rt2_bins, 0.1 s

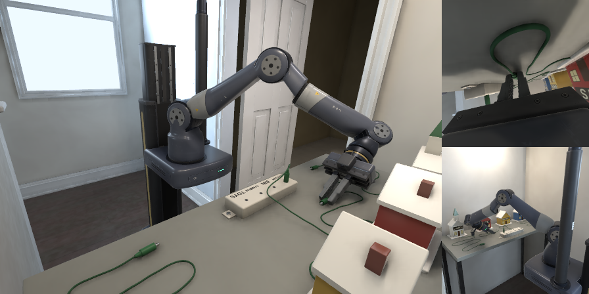R 593 88 15, -5 -80 -60, 100 -7 0, 11. Base. Camera 797 -435 309, -73 61 -33, 63 77 3

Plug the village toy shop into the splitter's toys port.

0 129 127 134 128 126 126 255 128 128 128
